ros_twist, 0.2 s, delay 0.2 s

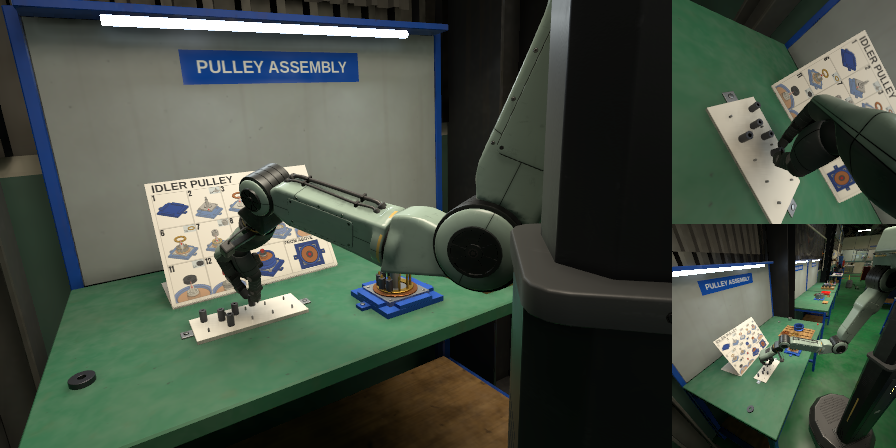R 278 587 43, 25 -4 -97, 33 94 5, 0, tips 19 42 148, 21 70 150, 8 52 83, -13 49 73. Base. Camera -360 150 352, 91 34 -23, 33 -94 -7

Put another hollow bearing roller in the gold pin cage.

twist: {linear: {x: 0.068, y: -0.171, z: 0.123}, angular: {x: 0.00, y: 0.00, z: 0.43}}
gripper: {position: 0.000}
thumb: {thumb_x: 0.000, thumb_y: 0.000, thumb_z: 0.000}
index: {index_x: 0.000, index_y: 0.000, index_z: 0.000}
middle: {middle_x: 0.000, middle_y: 0.000, middle_z: -0.016}
ring: {ring_x: 0.000, ring_y: 0.004, ring_z: -0.012}
cmd_vel: {linear: {x: 0.000, y: 0.000}, angular: {z: 0.00}}
